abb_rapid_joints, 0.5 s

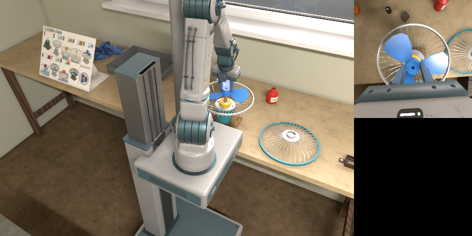R joints -109 10 -12 132 2 27 5, 15 388 980, 0 19 -98, 100 1 0, 40. Torso joints 534. Base. Camera 401 -623 1753, -41 63 -66, 86 51 -5
MoveAbsJ [-108.8,10.2,-12.3,132.2,1.7,26.7,4.9], vmax, fine, tool0;
g_MoveTo 39.5;
Set_torso [534.2];
Set_base [0.0,0.0,0.0];

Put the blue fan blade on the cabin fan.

MoveAbsJ [-107.5,13.8,-11.0,133.7,3.2,21.7,3.6], vmax, fine, tool0;
g_MoveTo 29.7;
